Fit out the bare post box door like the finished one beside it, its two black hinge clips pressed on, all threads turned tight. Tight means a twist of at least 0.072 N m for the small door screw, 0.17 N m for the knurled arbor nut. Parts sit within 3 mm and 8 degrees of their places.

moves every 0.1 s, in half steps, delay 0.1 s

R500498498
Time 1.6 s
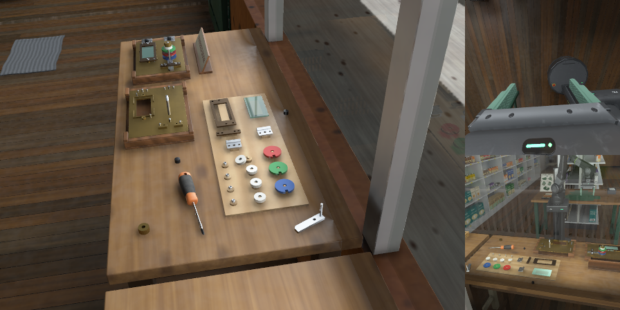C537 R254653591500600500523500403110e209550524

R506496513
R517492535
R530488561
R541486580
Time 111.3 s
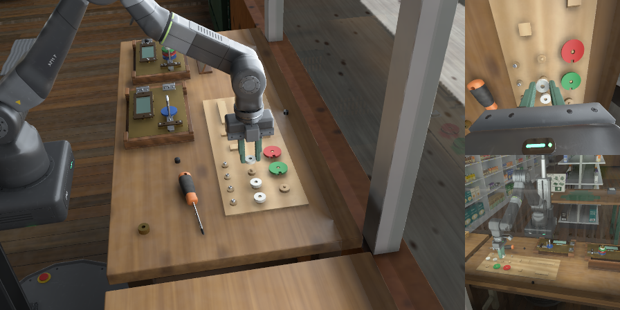C537 R502690497500600501599500514027e429575508

R442440564
R437460571
R432472575
R427482578
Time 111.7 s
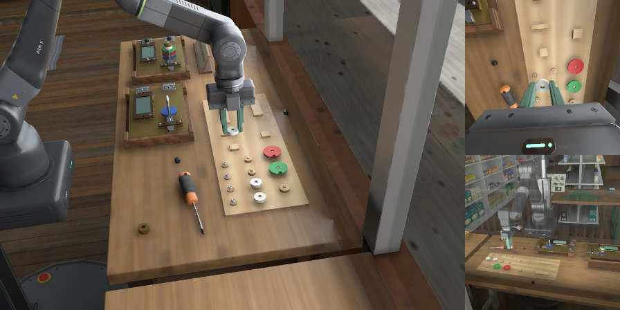C537 R491677509500600500599499514027e415565513

R427490578
R429496578
R427498578
R427498578
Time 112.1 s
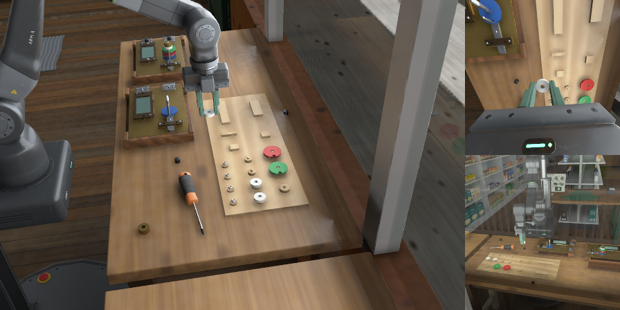C537 R476675526500600500599500514027e403558519

R427500578
R429502578
R430502576
R432504573
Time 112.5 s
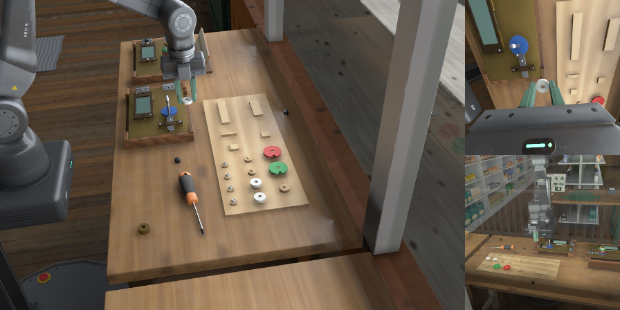C537 R461675544501600500599499514027e393555525

R437506565
R452510549
R467514533
R483510516
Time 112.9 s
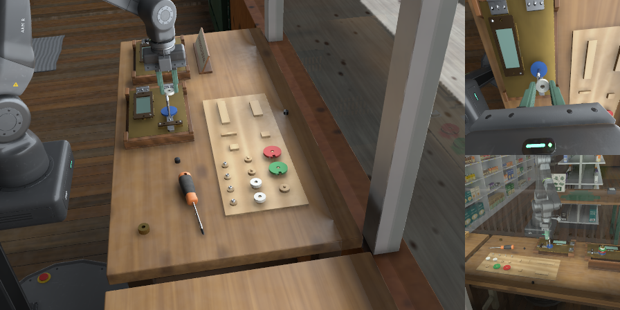C537 R448677558500600500599500514027e387554529

R495504503
hold
hold
R498498498
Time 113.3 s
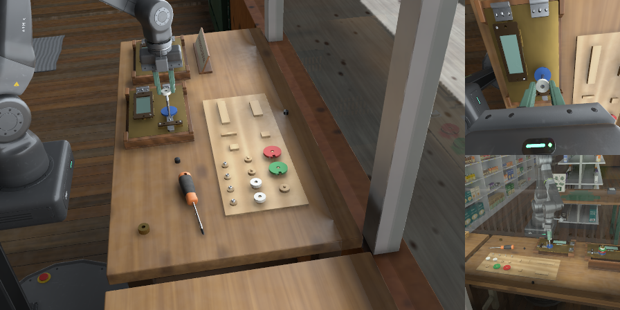C537 R446678560500600500599500514027e387554531

hold
hold
R499500496
hold
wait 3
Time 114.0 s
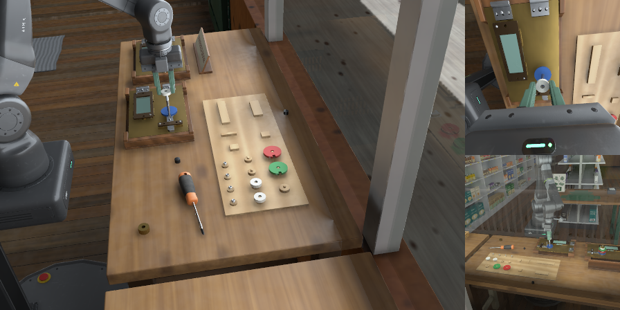C537 R446678560500600500599500514027e387554531

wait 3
R498504498
R498508498
R500510500
R500510500
R500510500
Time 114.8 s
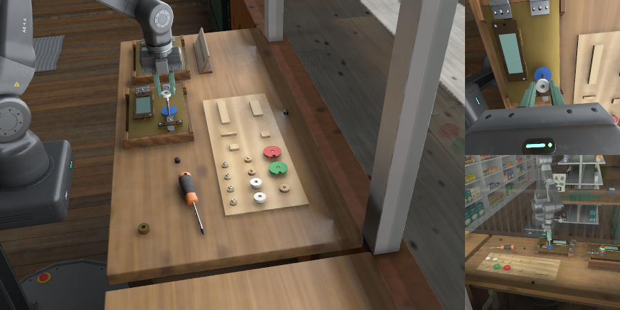C537 R446680560500600500599500514027e388555531

R498510498
R498510498
R498510498
R498510498
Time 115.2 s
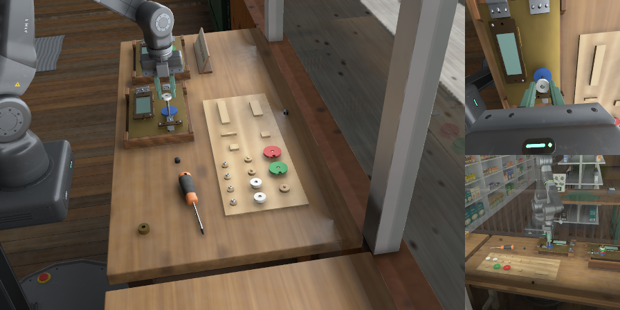C537 R446682560500600500599500514027e389555533

R498510500
R498510500
R498510498
R500512498
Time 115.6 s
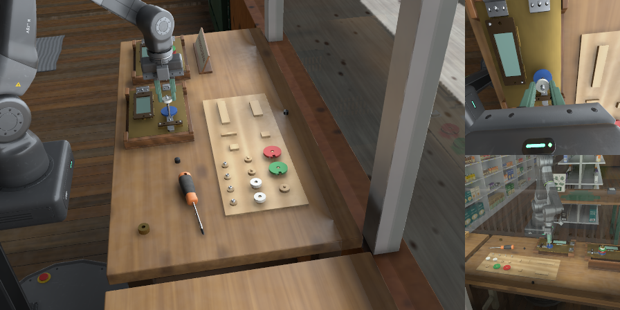C537 R446685560500600500599500514027e391556534

R500512498
R498510498
R498510498
R498510500
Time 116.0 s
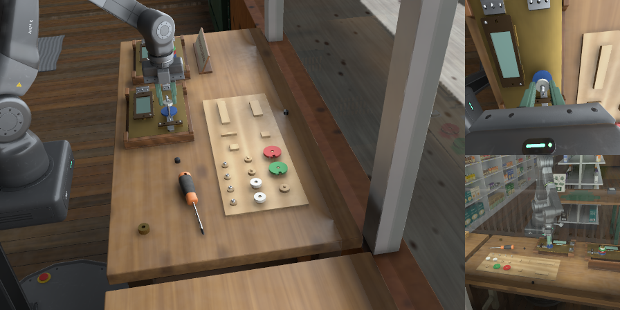C537 R446687560500600500599500514027e392557535

R498510500
R498510498
R498510498
R498510498
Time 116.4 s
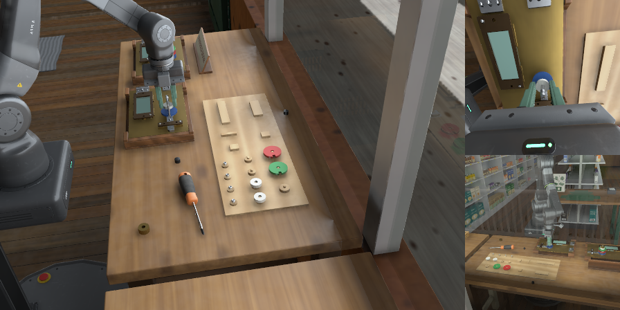C537 R446690560500600500599500514027e394558536

R498510500
R500510500
R500506498
R498502498
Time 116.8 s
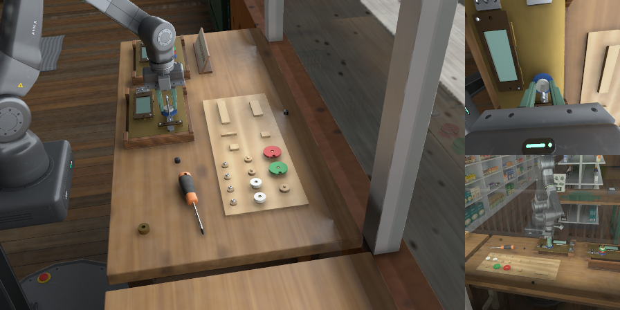C537 R446692560500600500599500514027e395559538

hold
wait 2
R498500498500500500510
R498500498500500500509
hold
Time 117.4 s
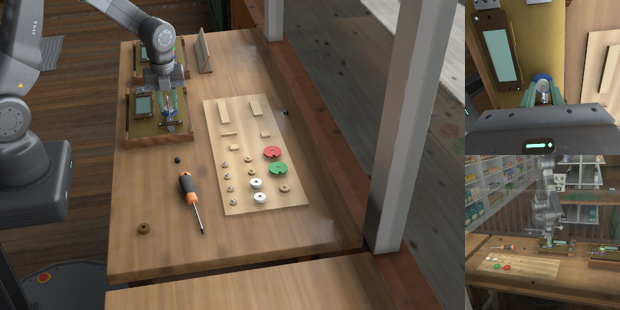C537 R446693560500600500599500514027e395559538

hold
hold
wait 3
R500474498
R502444498
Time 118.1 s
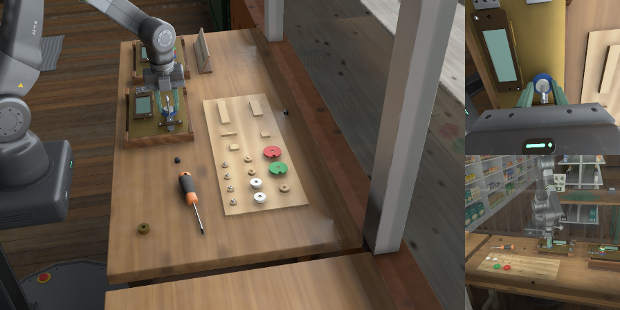C537 R446693560500600500599500514036e395560538

R509418491
R519408485500500500532
R538412473
R556426462
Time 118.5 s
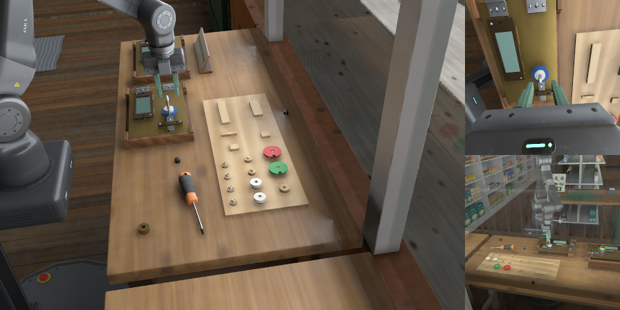C537 R448677558500600501599500514036e388554530

R572450452
R581472448500498500500
R587490444
R590498443
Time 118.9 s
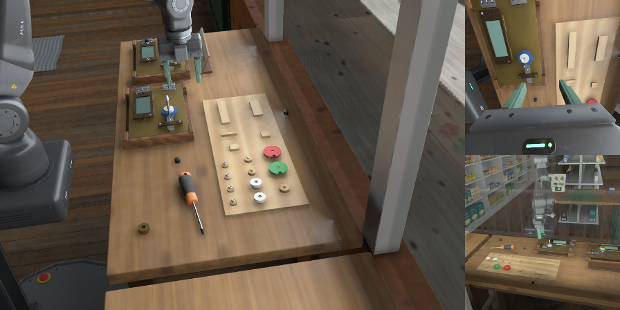C537 R463666549500600501599500515068e391554525

R588500443
R586498442
R588498443
R588500443
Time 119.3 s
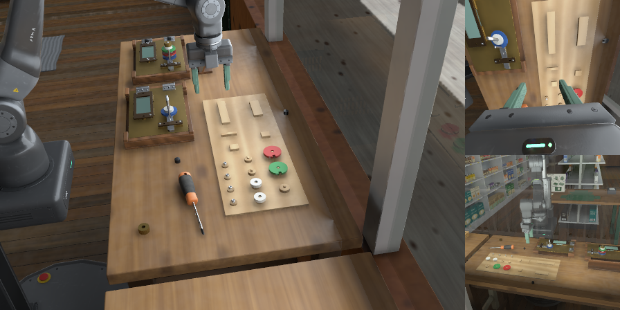C537 R483665537500600501599500515068e404559523

R588500443498498498500
R585504444
R583518446
R576536451
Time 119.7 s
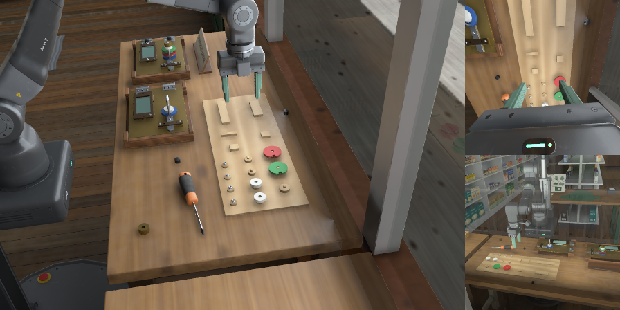C537 R502666524500600500599500516068e418568519

R561554461
R543566472
R527576482
R516578488
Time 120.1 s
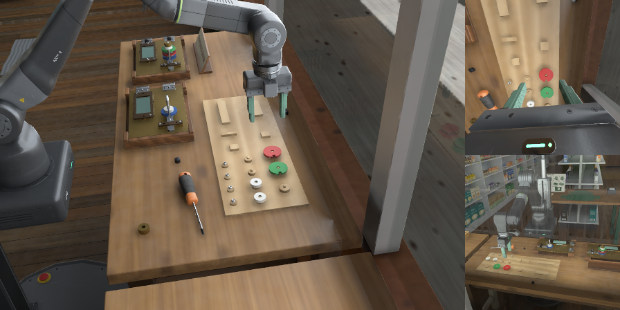C537 R516677516500600500599500516068e432579517

R507568495
R500550498
R498526500
hold
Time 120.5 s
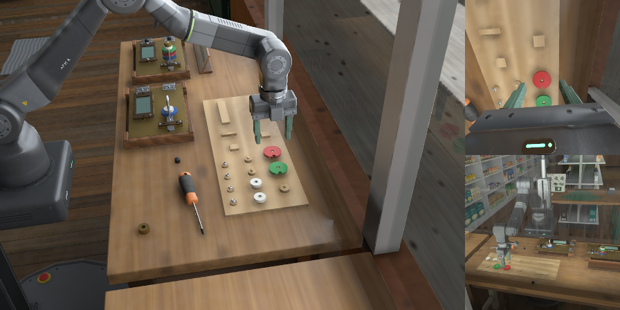C537 R518692514500600500599500516068e438586517

hold
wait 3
R498498502
hold
hold
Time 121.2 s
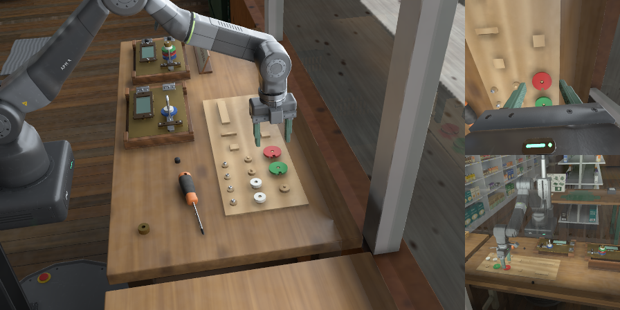C537 R518693514501600500599499516068e438587517

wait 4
R497514495500502500494
R497528491
R497532491500502500500
R499524496
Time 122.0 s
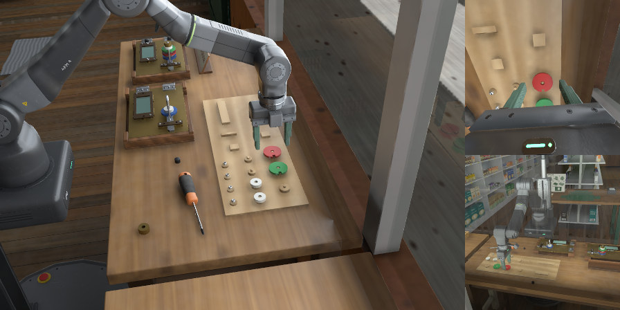C537 R518696513500600500599500515068e439588517

R498516500
R498508500
R498502500
hold
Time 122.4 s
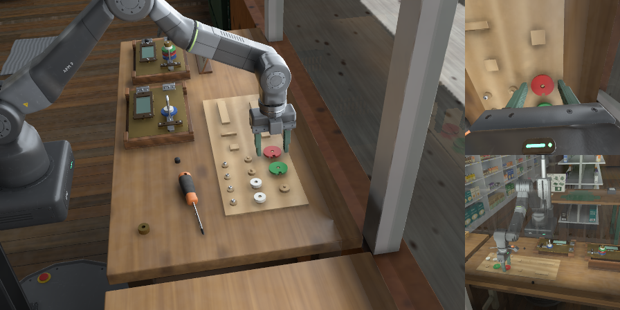C537 R518700513500600500599500515062e441590517

R498498500500500500481
hold
hold
hold
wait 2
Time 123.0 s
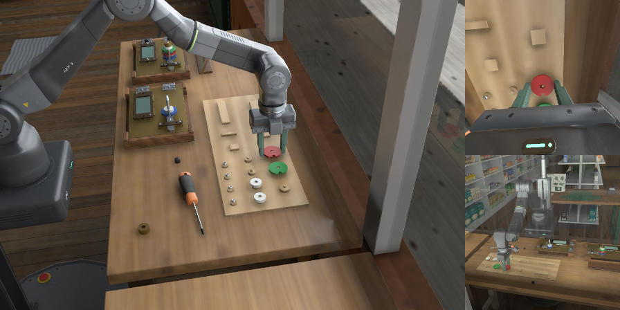C537 R518700513500600500599500515047e441590517

hold
R498498500500500500495
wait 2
R500488500
R498478502
R496468501
R491460503
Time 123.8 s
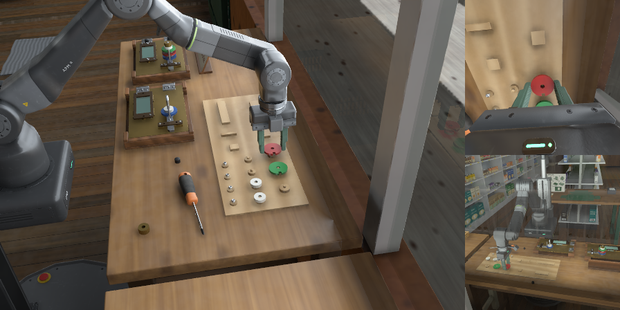C537 R518697513500600500599500515046e440589517

R480440511
R462422523
R442424536
R428440546
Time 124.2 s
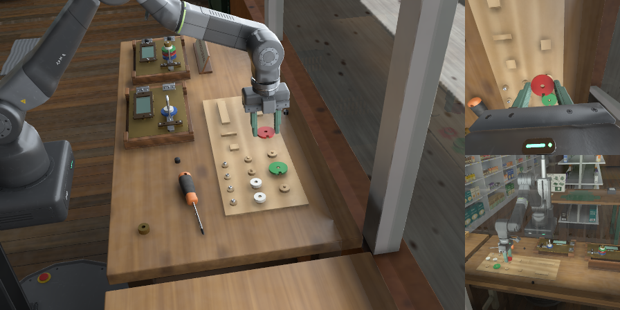C537 R513684517501600500599499515046e433581517

R419460552
R415472556
R411482555
R411490555
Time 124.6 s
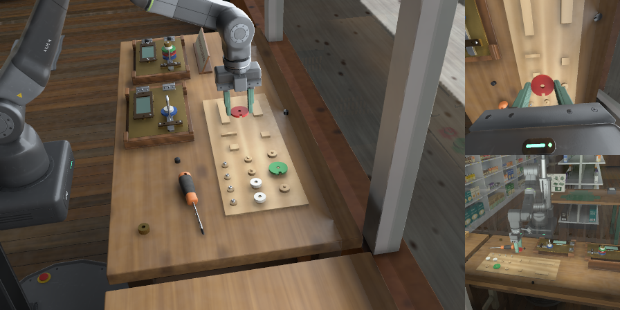C537 R495676528501600500599499515046e419569521

R411494555
R411498555
R411500555
R410500557
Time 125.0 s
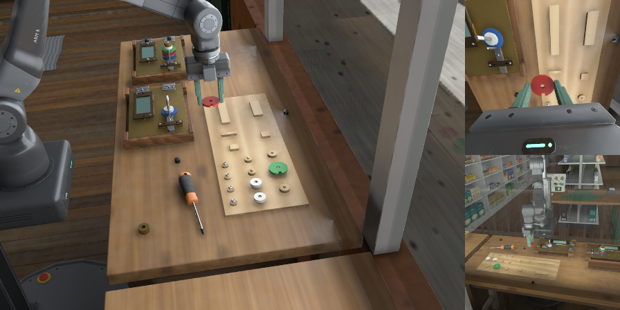C537 R476675540501600500599499515046e405561525

R410500557
R411502555
R417504552
R424506545
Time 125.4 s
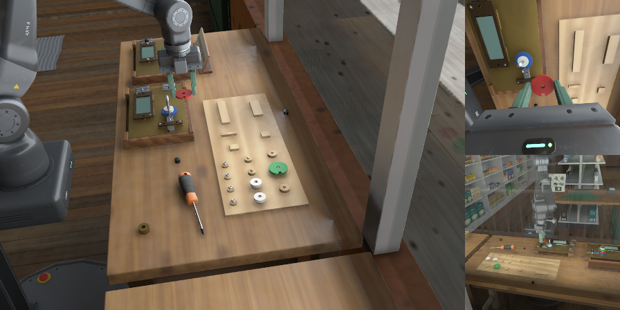C537 R457676553501600500599499515046e393556528

R442510536
R460514524
R480510511
hold
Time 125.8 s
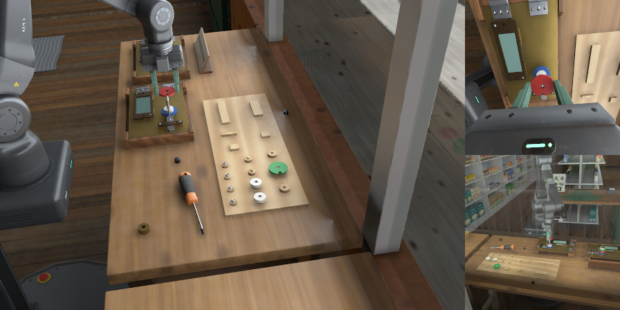C537 R446678560500600500599500515046e387554531

hold
hold
hold
hold
hold
R498500498
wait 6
R498500498
R498504498
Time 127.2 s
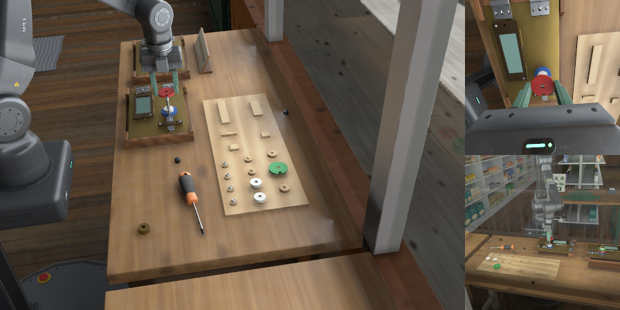C537 R446679560500600500599500515046e387554531

R500508498
R500508498
R498510498
R498510498
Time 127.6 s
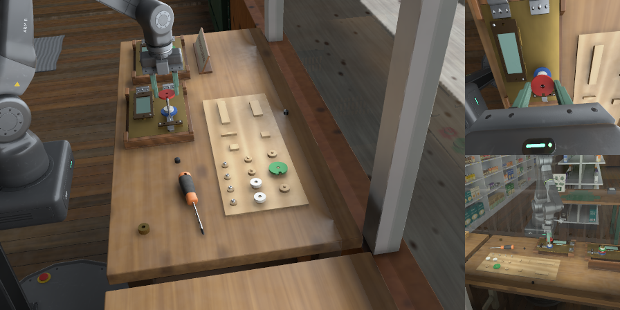C537 R446680559500600500599500515046e388555532

R498510500
R498510500
R498510498
R500508498
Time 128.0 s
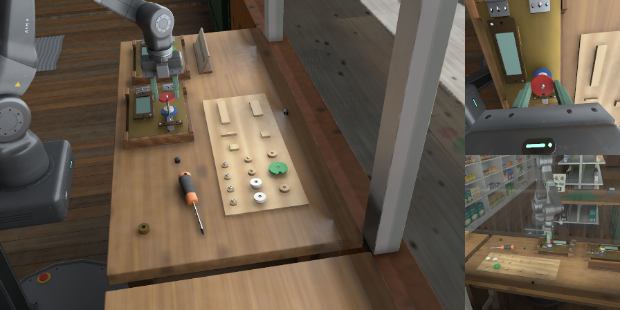C537 R446683560500600500599500515046e389556533

R500508498
R498510498
R498510498
R498510500
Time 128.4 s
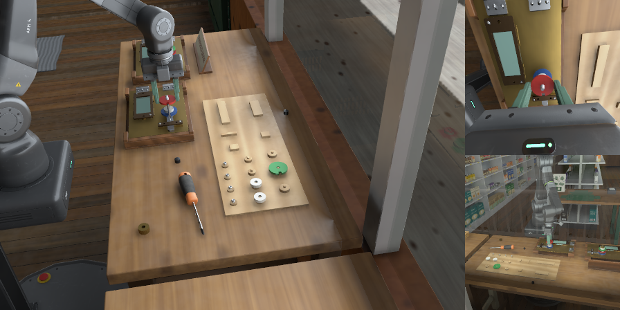C537 R446685559500600500599500515046e391556534

R498510500
R498510498
R498508498
R498508498
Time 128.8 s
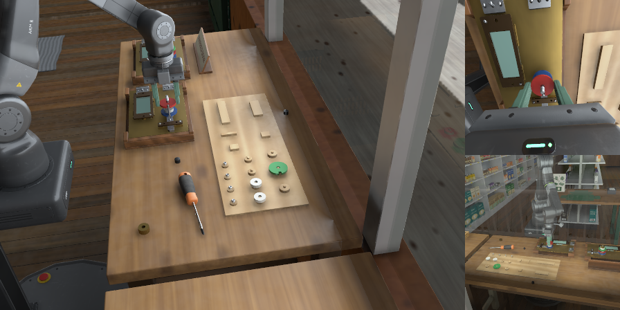C537 R446688559500600500599500515046e392557535

R498510498
R500510498
R500510500
R498510500
